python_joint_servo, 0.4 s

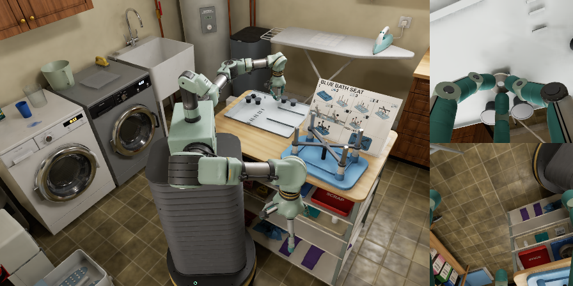R joints 3 134 -6 110 -75 89 74, 334 -455 1112, 0 0 -100, 0 100 0, 142, tips 0 -82 147, 71 41 147, -71 41 147. L joints 95 72 -93 70 -127 113 115, 464 593 943, 0 0 -100, -90 44 0, 15, tips 0 13 146, 15 -8 146, -14 -7 146. Torso joints 330. Base. Camera 188 -1056 1952, -6 78 -63, 100 1 -9
right.servo_j([0.046, 2.333, -0.112, 1.918, -1.302, 1.547, 1.298])
right.gripper.move(0.142)
right.move_thumb(0.000, -0.082, 0.147)
right.move_index(0.071, 0.041, 0.147)
right.move_middle(-0.071, 0.041, 0.147)
left.servo_j([1.667, 1.248, -1.617, 1.217, -2.211, 1.978, 2.009])
left.gripper.move(0.015)
left.move_thumb(0.000, 0.013, 0.146)
left.move_index(0.015, -0.008, 0.146)
left.move_middle(-0.014, -0.007, 0.146)
torso.move(0.330)
base.move(0.000, 0.000, 0.000)

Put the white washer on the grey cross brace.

right.servo_j([0.048, 2.334, -0.112, 1.916, -1.301, 1.551, 1.294])
left.servo_j([1.828, 1.117, -1.660, 1.361, -2.234, 2.144, 2.193])
left.gripper.move(0.000)
left.move_thumb(0.000, 0.006, 0.143)
left.move_index(0.005, -0.003, 0.141)
left.move_middle(-0.004, -0.002, 0.141)
torso.move(0.328)
